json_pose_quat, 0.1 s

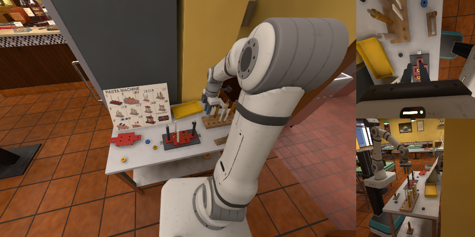R 494 -44 227, -1 1 -100, -99 -17 0, 19. Base. Camera 2 147 721, 66 -3 -75, -4 -100 0
{"arm": {"position": [0.494, -0.044, 0.227], "rotation": [0.001, -0.765, 0.644, 0.004], "gripper": 0.019}, "base": [0.000, 0.000, 0.000]}

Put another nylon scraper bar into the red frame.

{"arm": {"position": [0.520, -0.094, 0.230], "rotation": [-0.002, -0.765, 0.644, 0.001]}}
